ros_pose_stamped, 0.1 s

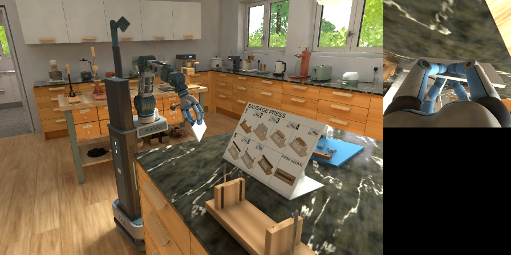R -5 -615 140, 10 -50 -86, 97 -15 20, 10, tips 0 -15 156, 15 0 155, 0 14 155, -15 0 155. Base. Camera -860 -1601 553, 60 73 -32, 76 -64 -3
pose: {position: {x: -0.0046, y: -0.6153, z: 0.1401}, orientation: {x: 0.748, y: 0.610, z: -0.124, w: 0.232}}
gripper: {position: 0.0097}
thumb: {thumb_x: 0.0000, thumb_y: -0.0147, thumb_z: 0.1555}
index: {index_x: 0.0150, index_y: 0.0000, index_z: 0.1553}
middle: {middle_x: 0.0000, middle_y: 0.0140, middle_z: 0.1552}
ring: {ring_x: -0.0145, ring_y: 0.0000, ring_z: 0.1553}
base: {forward: 0.0000, left: 0.0000, turn_left: 0.000}

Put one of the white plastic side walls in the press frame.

pose: {position: {x: -0.0046, y: -0.6155, z: 0.1403}, orientation: {x: 0.748, y: 0.610, z: -0.124, w: 0.232}}
gripper: {position: 0.0000}
thumb: {thumb_x: 0.0010, thumb_y: 0.0023, thumb_z: 0.1455}
index: {index_x: -0.0133, index_y: 0.0000, index_z: 0.1357}
middle: {middle_x: 0.0025, middle_y: -0.0139, middle_z: 0.1359}
ring: {ring_x: 0.0139, ring_y: 0.0000, ring_z: 0.1358}
base: {forward: -0.0658, left: -0.0027, turn_left: 0.090}
